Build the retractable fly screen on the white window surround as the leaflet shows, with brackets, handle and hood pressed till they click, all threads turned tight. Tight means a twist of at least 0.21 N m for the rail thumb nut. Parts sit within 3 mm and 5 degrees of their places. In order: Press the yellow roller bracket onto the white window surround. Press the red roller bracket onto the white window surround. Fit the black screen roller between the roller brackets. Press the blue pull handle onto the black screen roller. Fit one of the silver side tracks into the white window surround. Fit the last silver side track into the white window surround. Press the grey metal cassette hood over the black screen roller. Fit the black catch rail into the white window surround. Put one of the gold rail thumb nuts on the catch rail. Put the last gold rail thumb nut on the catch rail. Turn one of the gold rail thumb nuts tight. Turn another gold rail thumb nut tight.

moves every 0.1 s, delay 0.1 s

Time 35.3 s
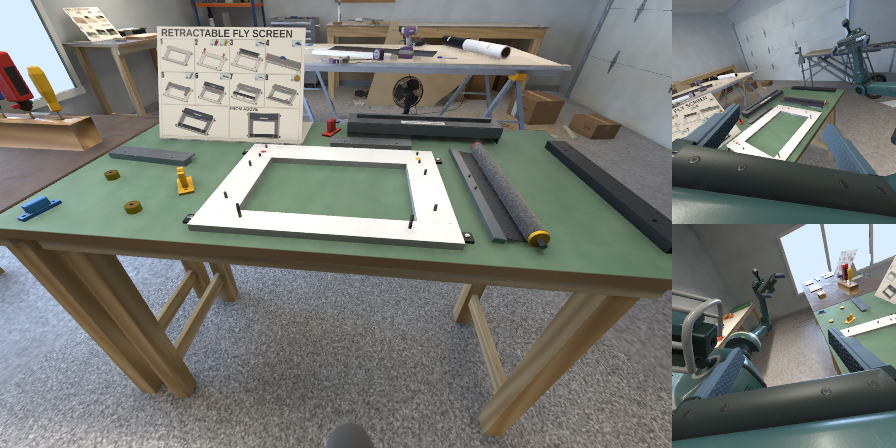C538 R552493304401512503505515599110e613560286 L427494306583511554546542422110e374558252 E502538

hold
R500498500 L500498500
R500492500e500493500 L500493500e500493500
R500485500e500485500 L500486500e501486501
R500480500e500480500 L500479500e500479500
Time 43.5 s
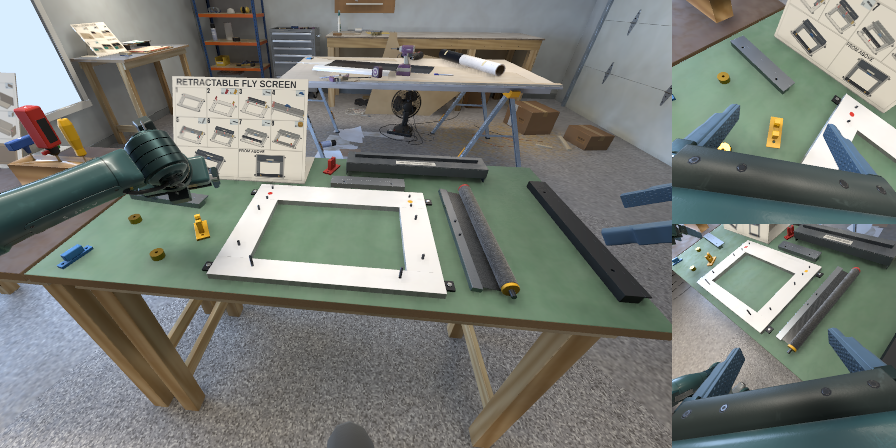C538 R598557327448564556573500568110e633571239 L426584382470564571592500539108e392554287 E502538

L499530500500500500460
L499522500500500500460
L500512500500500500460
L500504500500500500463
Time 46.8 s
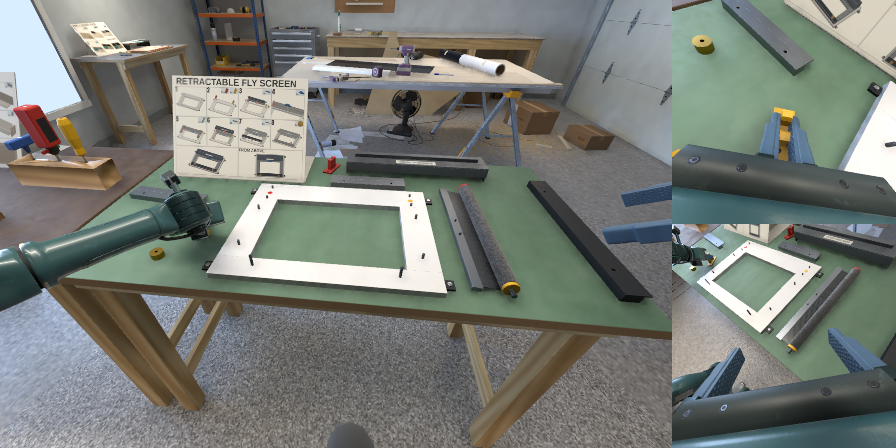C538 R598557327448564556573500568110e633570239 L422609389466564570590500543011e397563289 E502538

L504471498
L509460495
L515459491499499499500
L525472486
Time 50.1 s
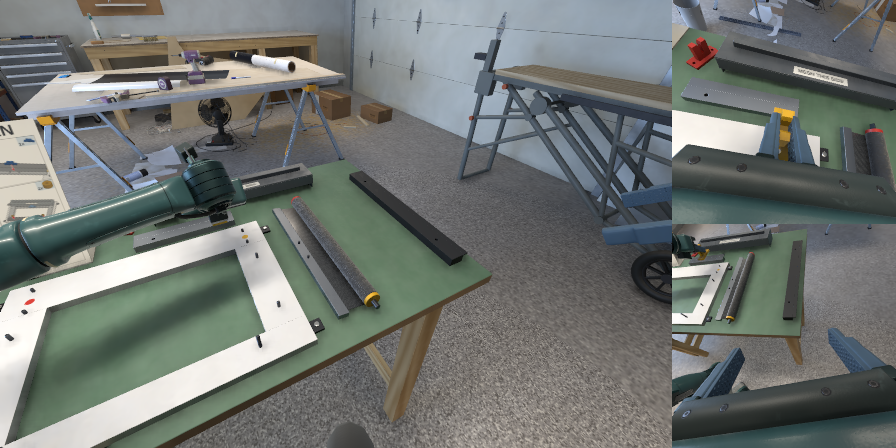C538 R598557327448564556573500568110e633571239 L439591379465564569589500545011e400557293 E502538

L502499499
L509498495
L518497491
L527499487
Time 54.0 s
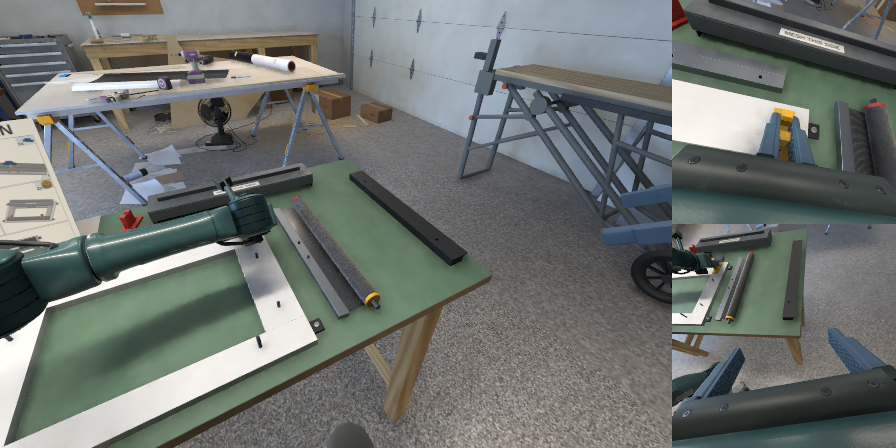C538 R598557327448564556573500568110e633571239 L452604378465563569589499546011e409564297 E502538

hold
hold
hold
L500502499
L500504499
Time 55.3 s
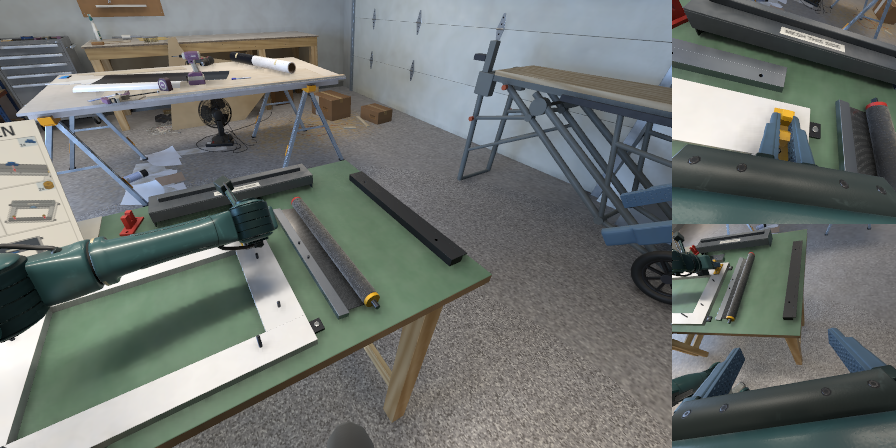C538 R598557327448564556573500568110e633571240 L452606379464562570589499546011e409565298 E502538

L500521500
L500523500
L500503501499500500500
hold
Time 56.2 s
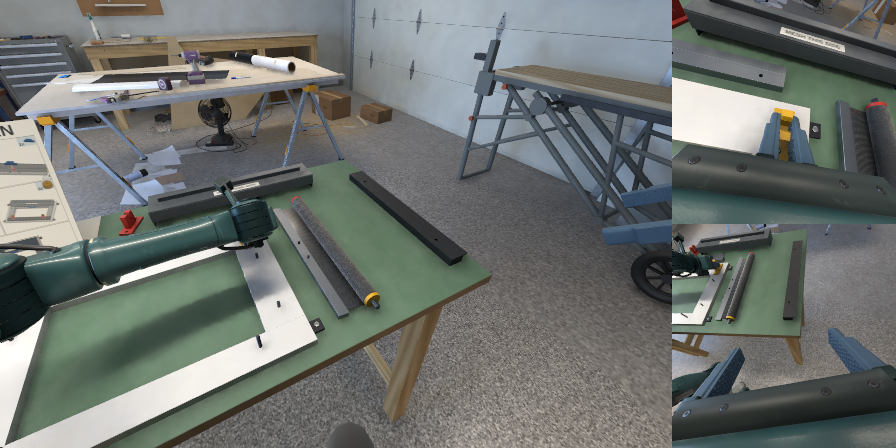C538 R599557327448564556573500568110e633571239 L452605378464562570589499546011e409565297 E502538

hold
hold
hold
L500500500
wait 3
L500500500500500500519
hold
hold
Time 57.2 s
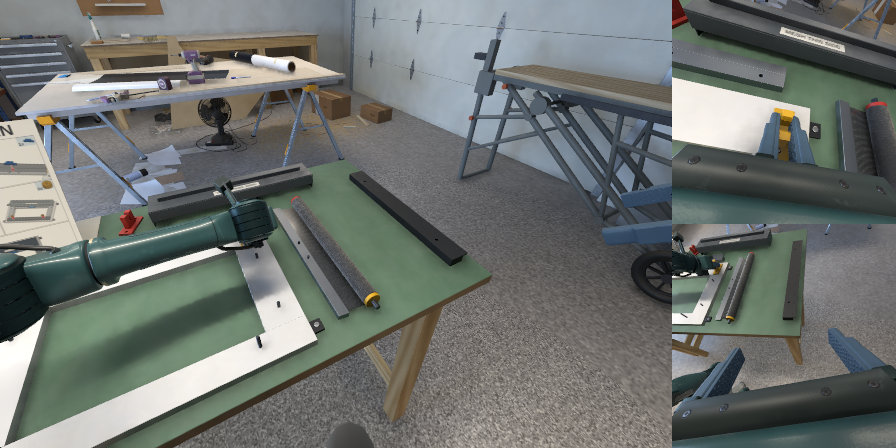C538 R599557327448564556573500568110e633571239 L452605378464562570589499546021e409565297 E502538

hold
L500500500
L502491497498500499500
L503479493
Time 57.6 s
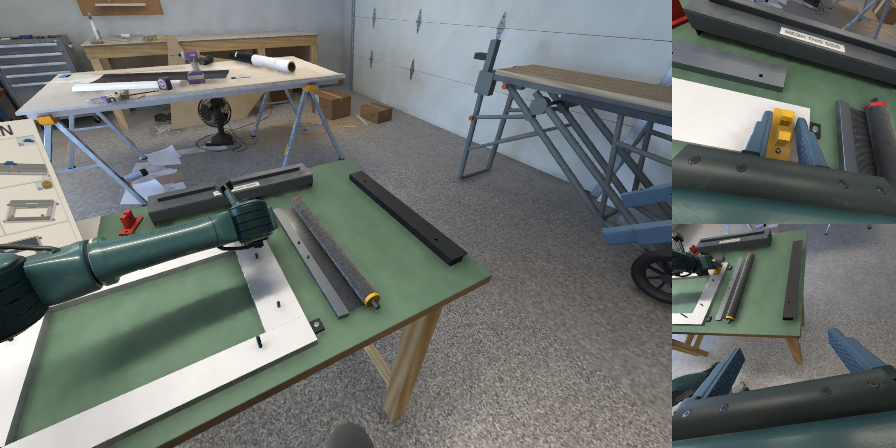C538 R599557327448564556573500568110e633571239 L452604378465563569589499546030e409564297 E502538

L492473493499501500500
L477473496499503500500
L463479502500504499500
L456488506500505499504
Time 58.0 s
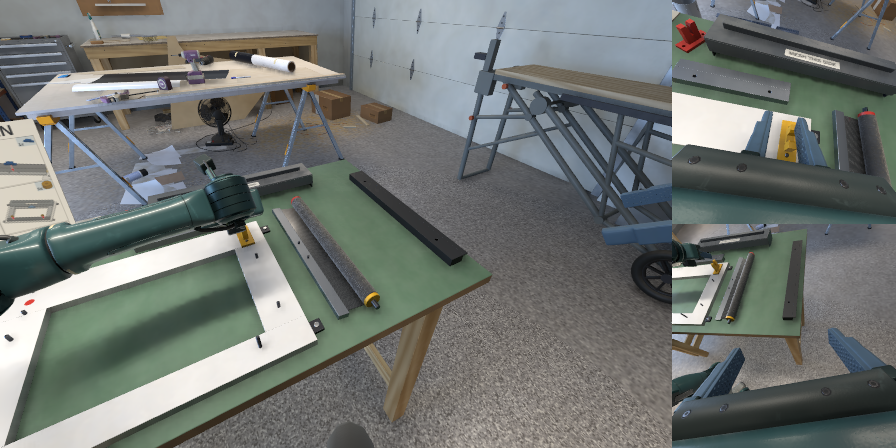C538 R599557327448564556573500568110e633571239 L443593376468564570590499543030e400559293 E502538

L452495507500505500500
L452498507500505500507
L452499507500504499500
L451500507499504500504e480490478
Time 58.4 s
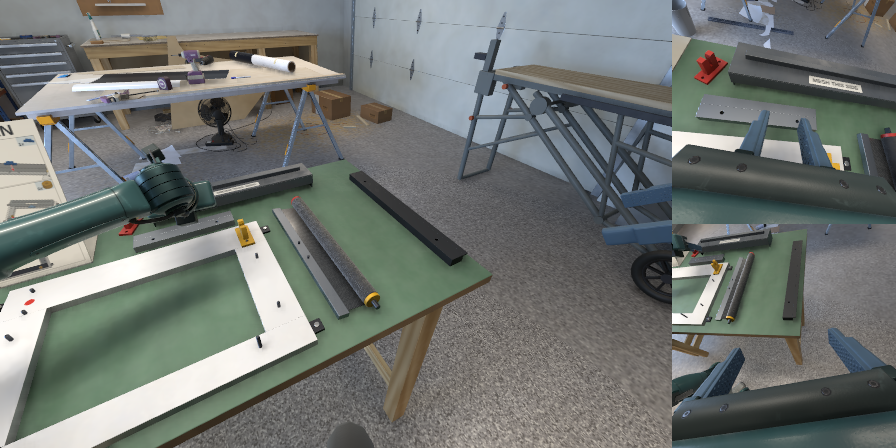C538 R599557327448564556573500568110e633571239 L422591380473564572593499536038e388556282 E502538

L452501507499505500500
L452502507500505499500
L452505507500505499500
L453507507500505500500
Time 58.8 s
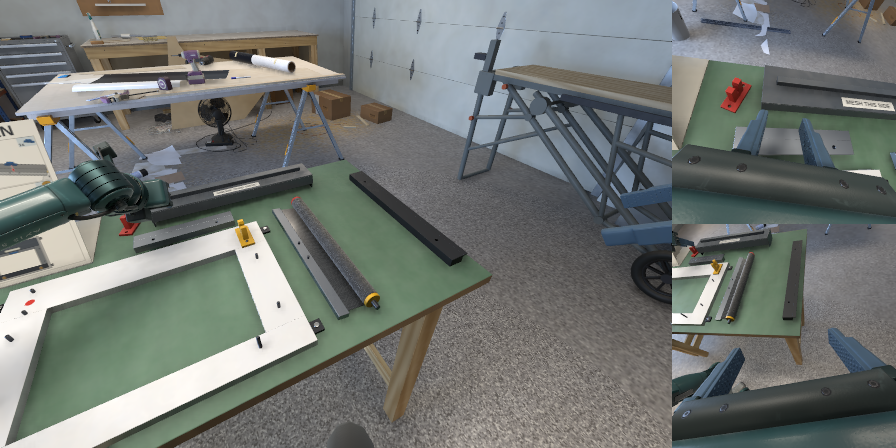C538 R599557327448564556573500568110e633571239 L400593383479565573596499529042e382553274 E502538

L455508507500505500500
L458510506500504500503
L467510505500503500500
L477508503500502500500
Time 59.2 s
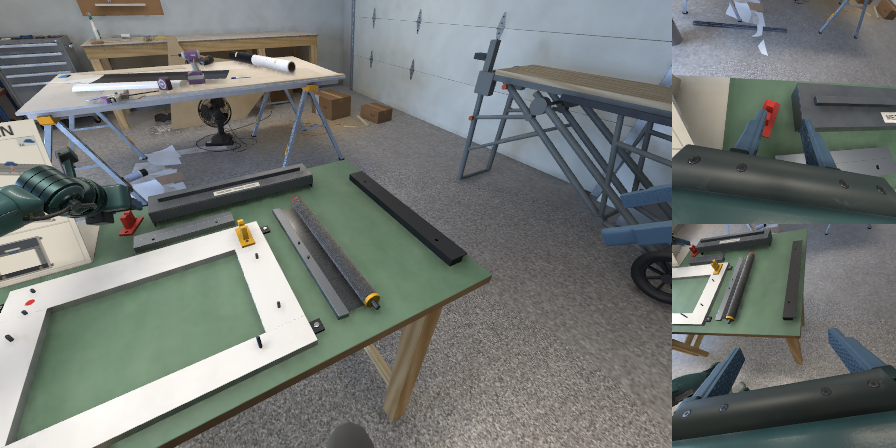C538 R599557327448564556573500568110e633571239 L384597386483565574597499523045e380553271 E502538

L488504501
L496501500
hold
hold
L501504504500504501500
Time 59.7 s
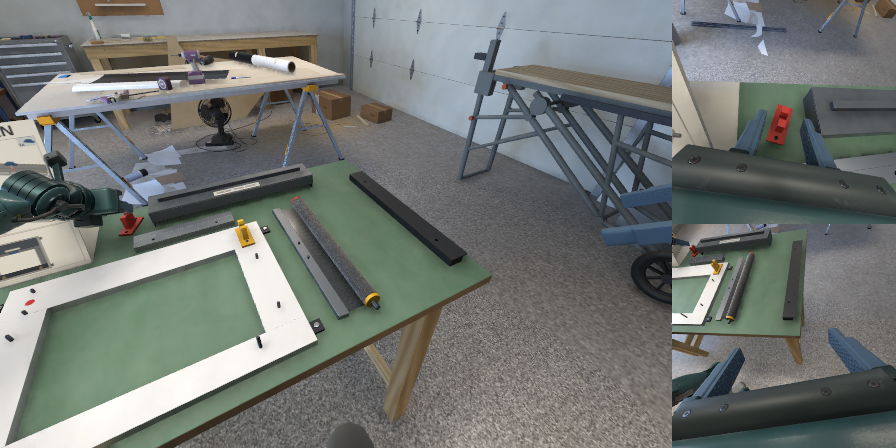C538 R598557327448564556573500568110e633571239 L379598386484565574598499522045e380553271 E502538

L500508507501508501500
L499511508501507501500
L499512508501505501500
L499516508e506503509
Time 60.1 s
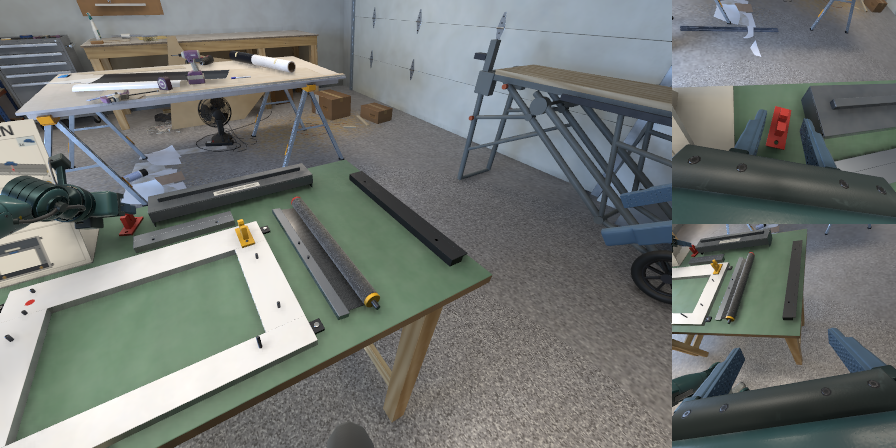C538 R598557327448564556573500568110e633571239 L379602389490564576599500513045e382555273 E502538

L498518509500501500500
L498515508
L499514506
L499508504
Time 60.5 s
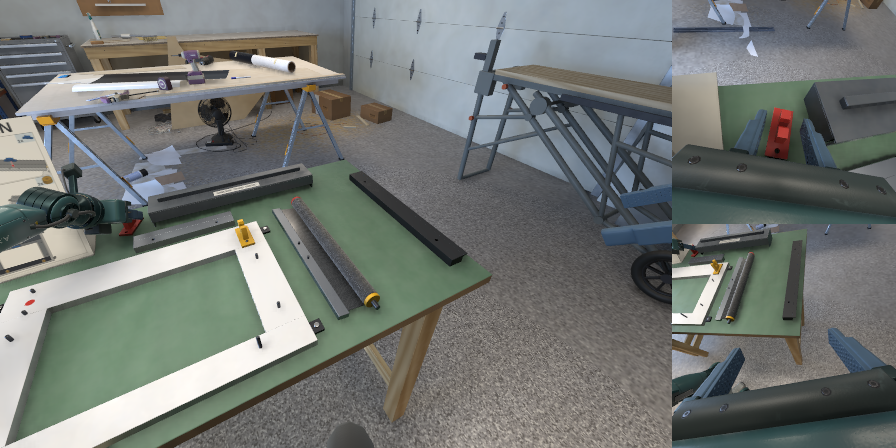C538 R598557327448564556573500568110e633571239 L378609393491564576599501511045e385557277 E502538

hold
hold
L500500500500500500460
L500500500500500500460
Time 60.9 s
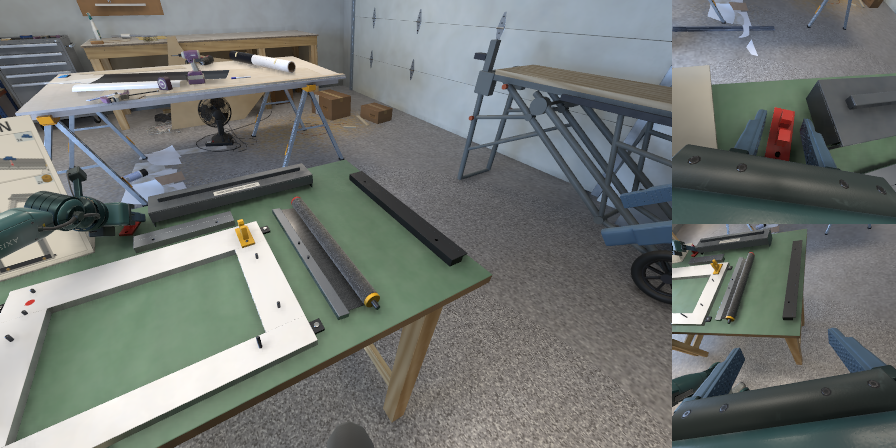C538 R598557327448564556573500568110e633571239 L378610393491564576599501511045e386558278 E502538

L500500500501500500460
hold
hold
hold
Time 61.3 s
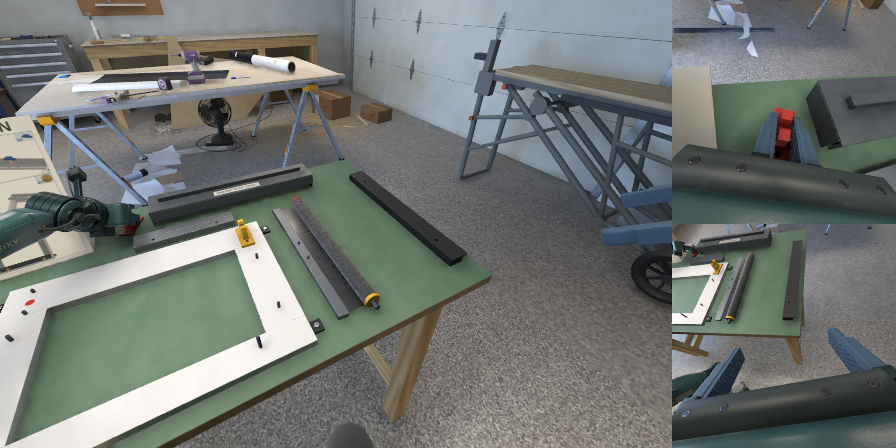C538 R598557327448564556573500568110e633571239 L378610393491564576599501512014e385558278 E502538

hold
hold
L503487498
L507474496500501499500
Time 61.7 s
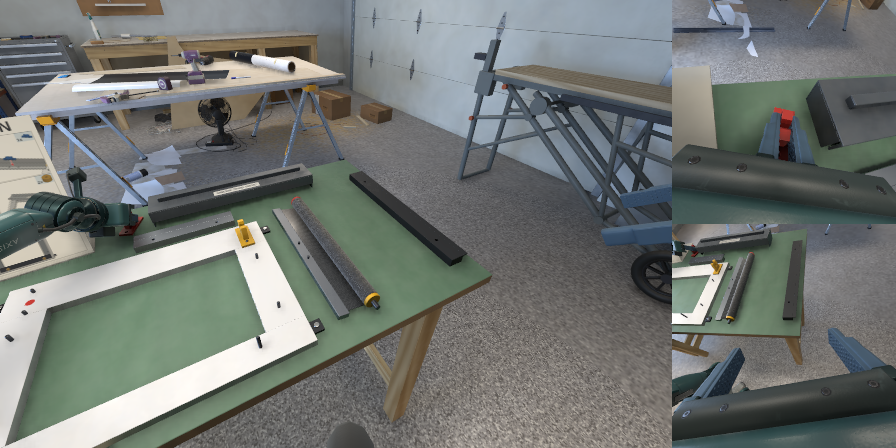C538 R599557327448564556573500568110e633571239 L379608393491564576599501512011e385557277 E502538

L514466492
L522464487499502500500
L529468483
L534475480500502500500
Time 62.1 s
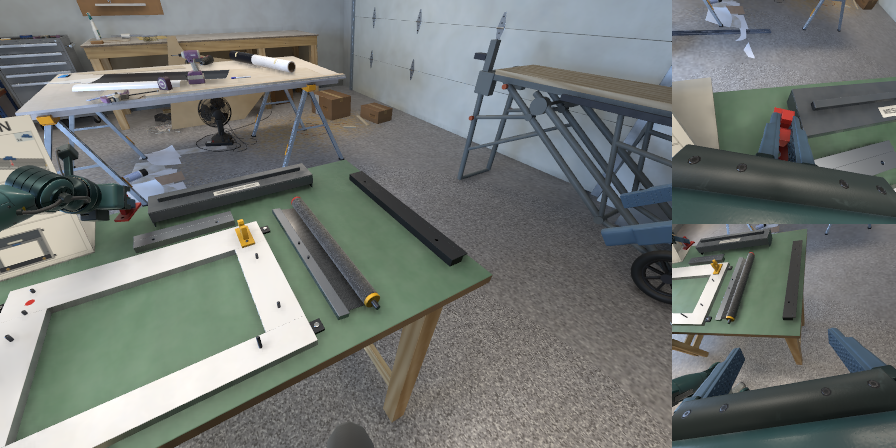C538 R598557327448564556573500568110e633571239 L388593387492564576600500510011e380552271 E502538

L538486477500503500500
L540495475
L541501475500502500500
L541503476500502500500
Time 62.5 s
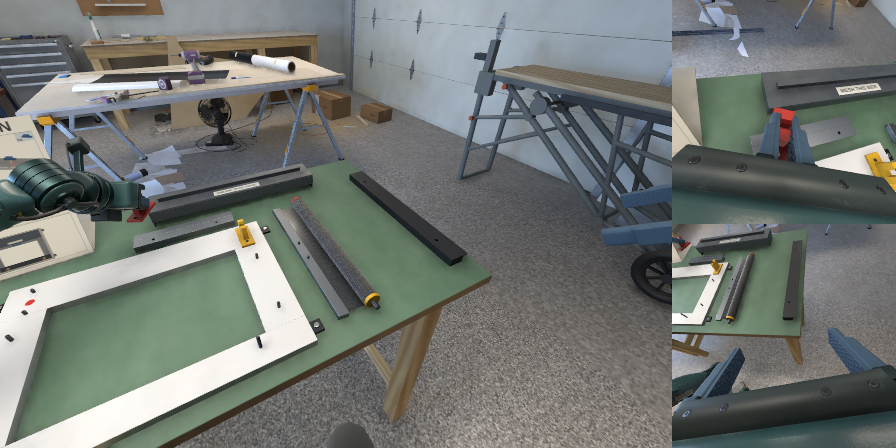C538 R598557327448564556573500568110e633571239 L405589376495564577600501506011e377550265 E502538

L540504477499502500500
L536506478499502500500
L527505483e499499499
L518504489500501499500
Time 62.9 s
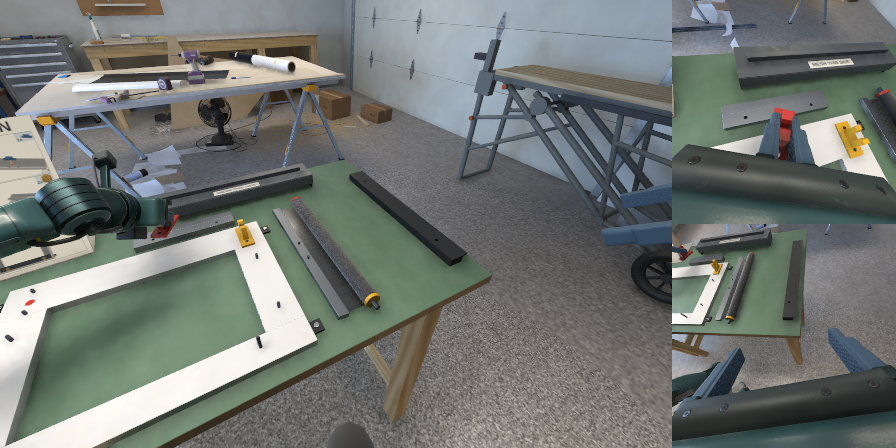C538 R598557327448564556573500568110e633571239 L420591367497564577600501504011e377551264 E502538

L509502495
hold
hold
B500500501
B500502508
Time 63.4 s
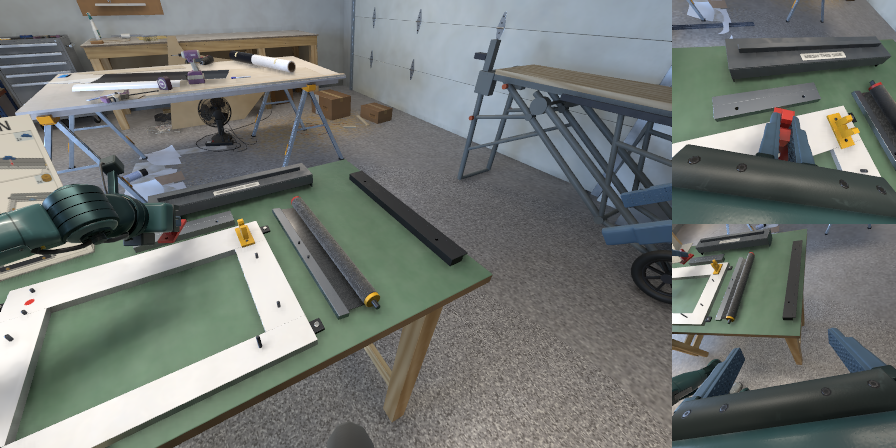C538 R599557327448564556573500568110e633571239 L422591366498564577600500503011e377551264 E502538

B501506520
B501511534
B501515548
B501518558
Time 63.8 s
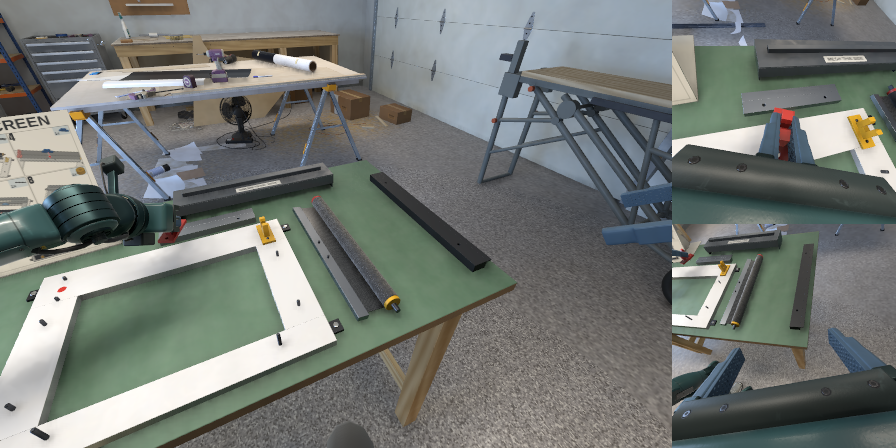C538 R598557327448564556573500568110e633571239 L422591366497564577600500503011e376551264 E502538

B502520565
B502521569
B502521571
B501521569
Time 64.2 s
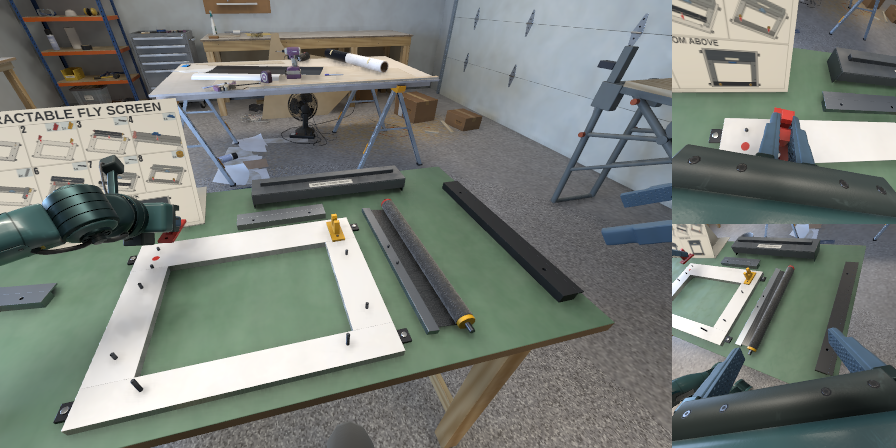C538 R598557327448565556573500568110e634571239 L422591366498564577600500503011e377551264 E502538

B501520565
B501517557
L501500500 B501514547
L501500500500500501500 B501510534
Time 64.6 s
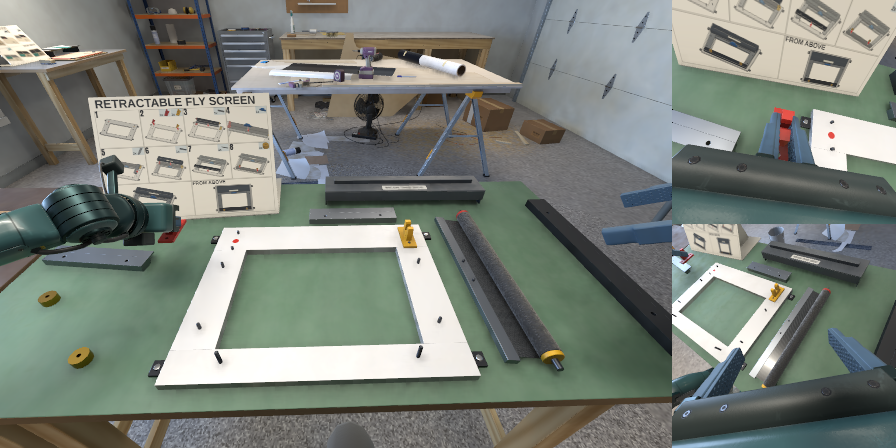C538 R599557327448565556573500568110e634571239 L422591366498564577600500503011e377551264 E502538

B501506520
hold
hold
hold
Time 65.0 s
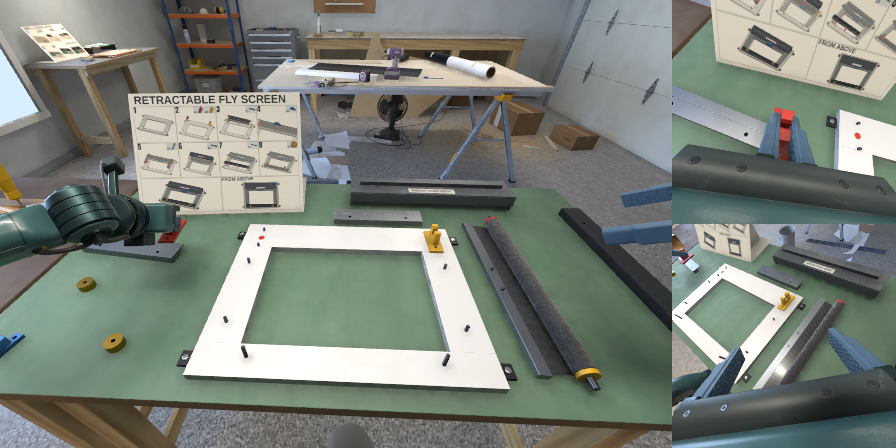C538 R599557327448565556573500568110e633571239 L422591366497564577600500503011e377551265 E502538

hold
hold
L513498501500501500500
L528495501
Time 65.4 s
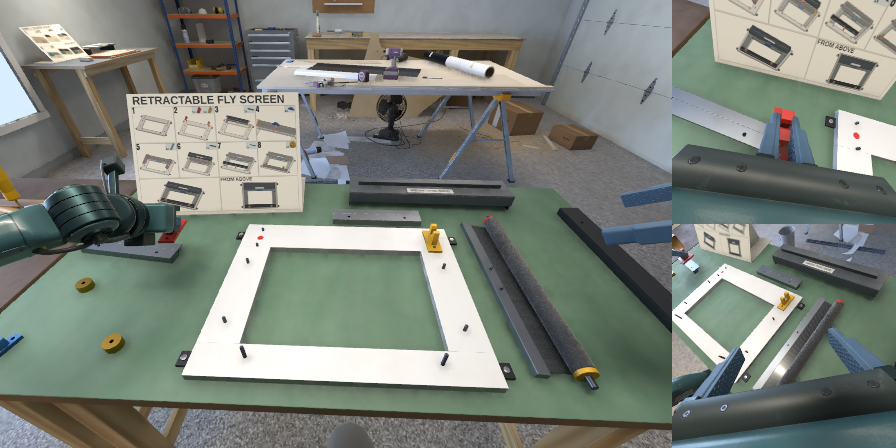C538 R599557327448564556573500568110e633571239 L425591366498564577600500503011e377551266 E502538

L539495502500502500500
L545497503500503500500
L547501503500503500500
L547507503e522509529
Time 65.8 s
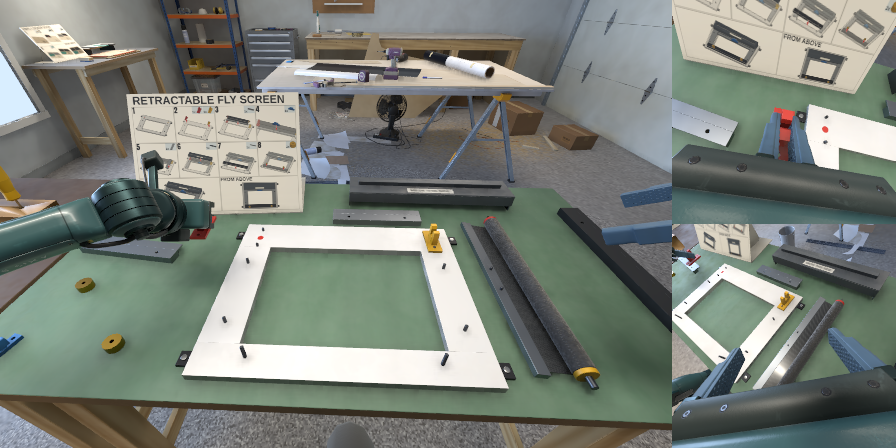C538 R598557327448564556573500568110e633571239 L441589367500564577600500500011e382554274 E502538

L543515502500502500500e521509525
L536519502501503500500
L525519502
L516515501500501499500
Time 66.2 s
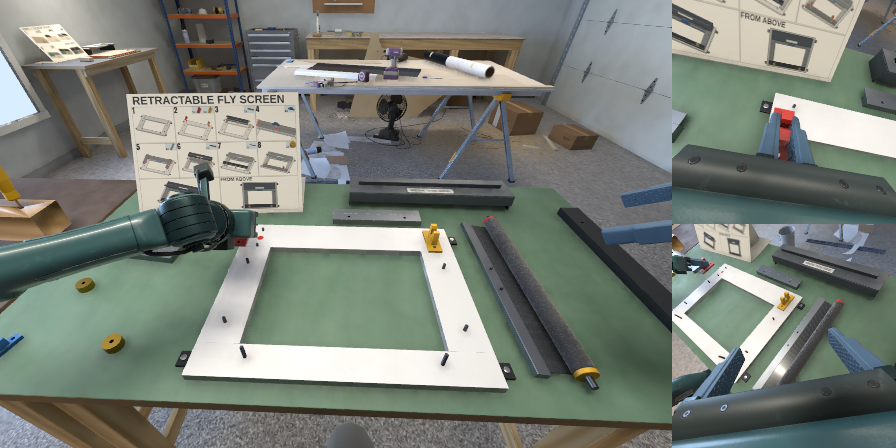C538 R598557327448564556573500568110e633571239 L459597368503564577600500496011e393560286 E502538

L507508500
L502502499500501500500
L500500500
hold
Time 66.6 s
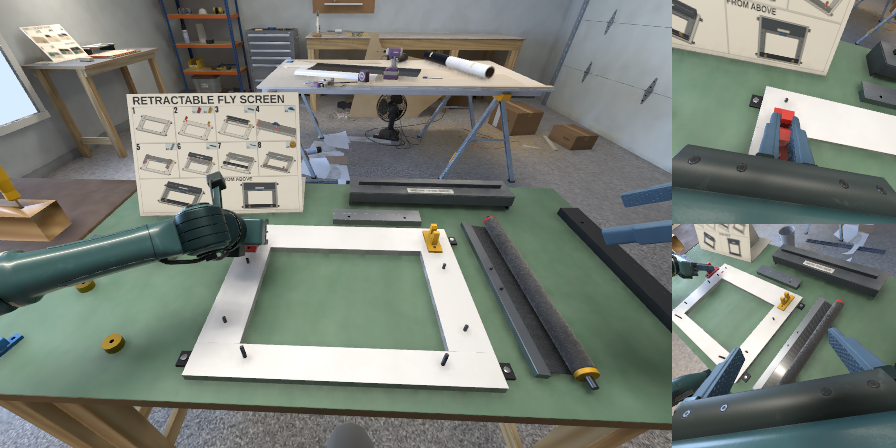C538 R599557327448564556573500568110e633571239 L461599368504564577600499495011e394561287 E502538

L500500502
L501500509
L502501517
L502502520
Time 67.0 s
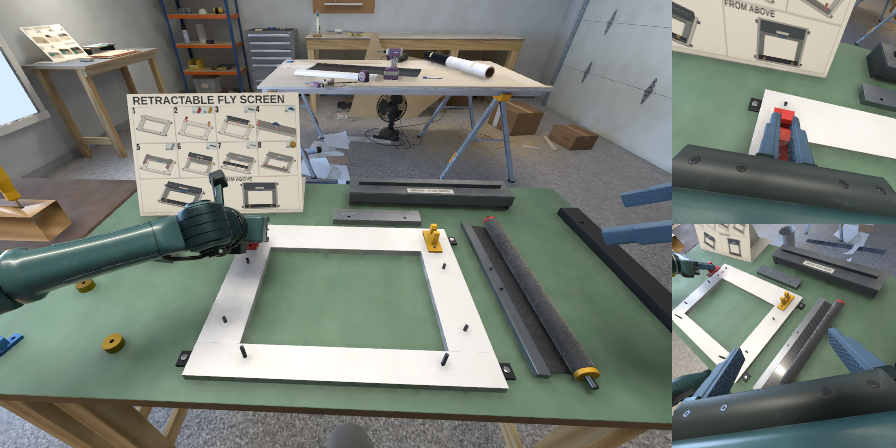C538 R599557327448564556573500568110e633571239 L462599372504564577600500495011e396561289 E502538

L502503519
L501505512
L501506506501500500500
L500505502
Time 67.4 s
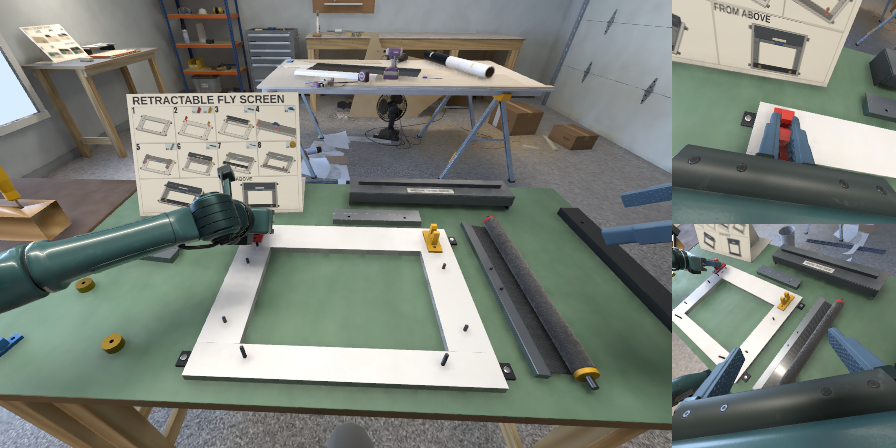C538 R598557327448564556573500568110e633571239 L462601378504563577600500495011e399562291 E502538

hold
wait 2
L500501499
L500503499
L500505499
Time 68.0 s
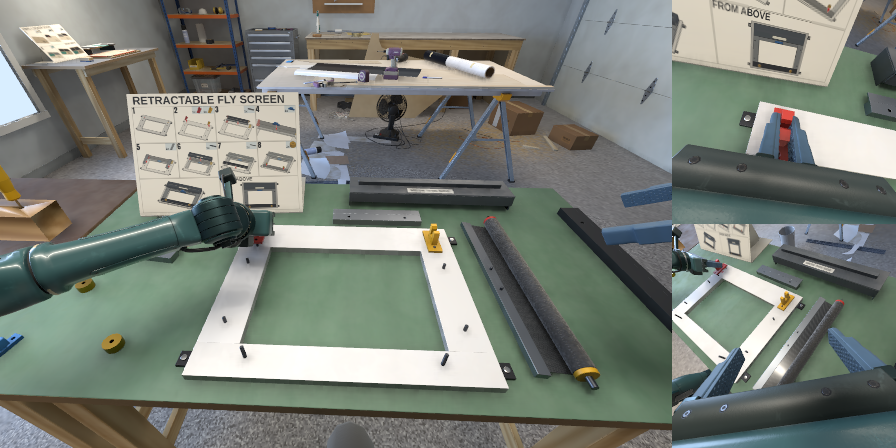C538 R599557327448564556573500568110e633571239 L462602377504563577600500495011e399563291 E502538

L500506500
L500505500
L500507500
L500506500
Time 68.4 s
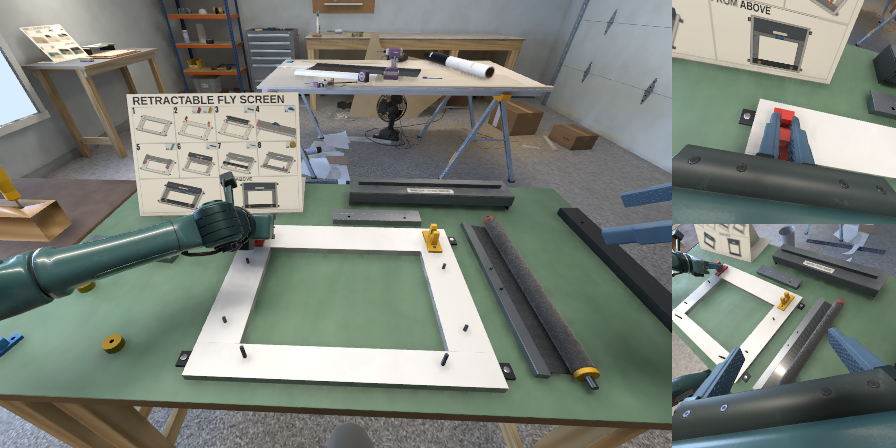C538 R599557327448564556573500568110e633571239 L462605377504563577600500495011e399564290 E502538

L500506499
L500509499
L500511499
L500513500
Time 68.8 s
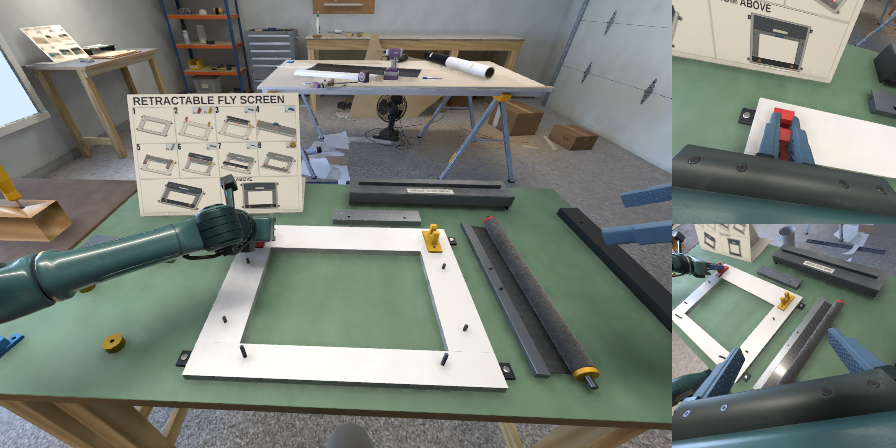C538 R598557327448564556573500568110e633571239 L462605378504562579600500495011e399565291 E502538

L500515500
L500517499
L500520499
L500522499
